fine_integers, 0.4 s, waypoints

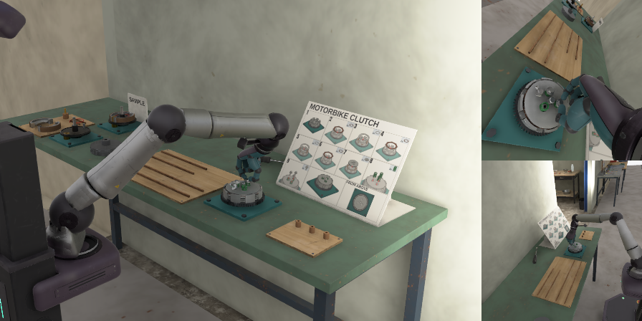R 598 -128 63, 1 0 -100, 15 99 0, 3, tips 15 34 105, 18 60 108, 6 44 64, -10 42 57, -22 41 52. Base. Camera -635 -1314 787, 66 66 -36, 70 -71 0
59771,-12801,6251,2412,31233,-68,273,1539,3435,10548,1835,6003,10773,624,4414,6396,-977,4247,5653,-2173,4133,5152,0,0,0

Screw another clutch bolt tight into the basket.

59700,-12767,5982,-4568,31105,-32,0,1768,3601,10557,1829,5724,10786,623,4346,7399,-982,3999,6575,-2070,3862,5982,5,4,3
